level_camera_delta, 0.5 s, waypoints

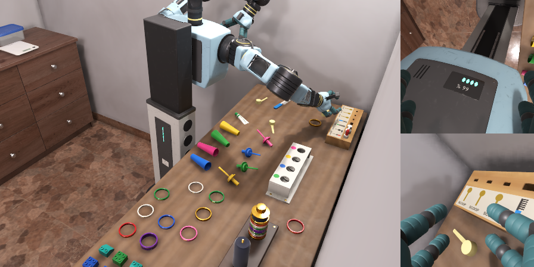R 613 776 1287, 78 42 46, 12 62 -77, 40, tips 19 -28 131, 19 28 131, -19 28 131, -19 -28 131. L 129 526 1439, -58 80 -13, 64 36 -67, 112, tips 19 66 131, 19 -66 131, -19 -66 131, -19 66 131. Base. Camera 1665, 0 59 81, 100 0 0

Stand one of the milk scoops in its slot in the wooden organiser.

R504522552461448463501i500500500m500500500r500500500 L500500500 B500500500
